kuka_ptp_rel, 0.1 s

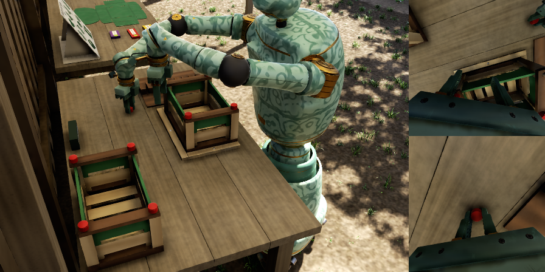R joints 108 28 -114 61 -100 86 -130, 647 -253 7, 0 0 -100, -71 -71 0, 23. L joints 119 5 -93 65 144 -117 70, 571 5 196, -1 0 -100, -51 -86 0, 66. Torso joints 218. Base. Camera 837 1157 869, -28 -76 -59, -94 35 0

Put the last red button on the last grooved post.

R: PTP_REL {A1 1.80, A2 0.41, A3 -0.12, A4 1.01, A5 0.08, A6 1.55, A7 -0.28}
R: GRIP(0.0)
